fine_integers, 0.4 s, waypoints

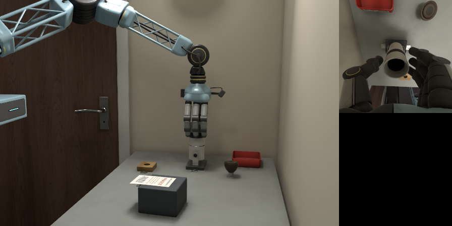R 764 418 989, 0 0 -100, -5 -100 0, 70, tips 0 -46 176, 30 42 178, 0 47 178, -30 43 178. Camera 858 -1001 1272, -14 98 -15, 99 14 0
76378,41806,98898,-31355,826,5,7013,0,-4600,17580,3034,4231,17823,0,4743,17835,-3034,4263,17818

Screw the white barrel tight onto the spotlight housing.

76263,41876,98967,-29559,-10552,11,6681,0,-4614,17586,3034,4359,17794,0,4345,17829,-3034,4272,17820
